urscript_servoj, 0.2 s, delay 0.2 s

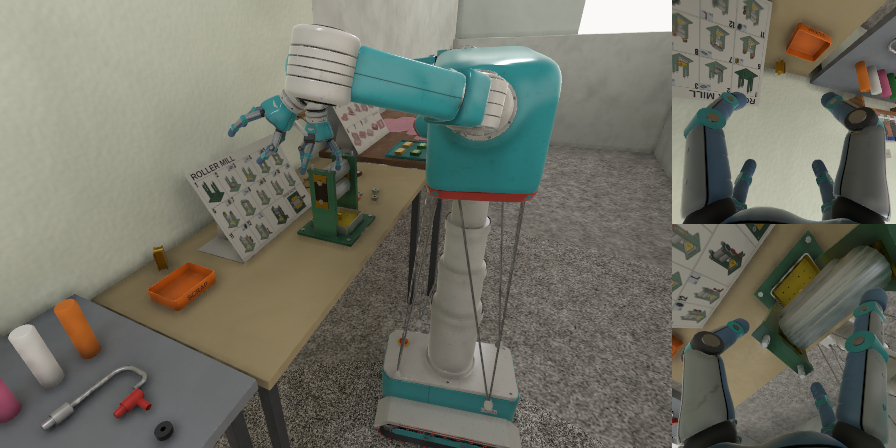R joints 88 16 -69 81 -94 93 93, 430 37 251, 1 0 -100, -98 21 -1, 98, tips 0 -56 123, 93 0 112, 0 56 123, -96 0 109. L joints 97 68 -84 126 -128 80 -130, 523 241 381, 76 13 -63, -56 62 -55, 103, tips 0 59 123, 59 0 123, 0 -58 124, -59 0 123. Torso joints 489. Base. Camera 98 994 619, 26 -83 -49, -96 -26 -6
servoj([1.5332, 0.2736, -1.2047, 1.4057, -1.6457, 1.6229, 1.6294]) # right
rq_move(57) # right
set_thumb([0.000, -0.056, 0.123]) # right
set_index([0.093, 0.000, 0.112]) # right
set_middle([0.000, 0.056, 0.123]) # right
set_ring([-0.096, 0.000, 0.109]) # right
servoj([1.6972, 1.1907, -1.4722, 2.1962, -2.2279, 1.3934, -2.2640]) # left
rq_move(46) # left
set_thumb([0.000, 0.059, 0.123]) # left
set_index([0.059, 0.000, 0.123]) # left
set_middle([0.000, -0.058, 0.124]) # left
set_ring([-0.059, 0.000, 0.123]) # left
set_torso([0.489])
set_base([0.000, 0.000, 0.0000])

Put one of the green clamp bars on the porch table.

servoj([1.5087, 0.2637, -1.2270, 1.3996, -1.6690, 1.5974, 1.6266]) # right
set_index([0.096, 0.000, 0.109]) # right
set_middle([0.000, 0.055, 0.123]) # right
set_ring([-0.096, 0.000, 0.108]) # right
set_index([0.059, 0.000, 0.124]) # left
set_ring([-0.059, 0.000, 0.124]) # left
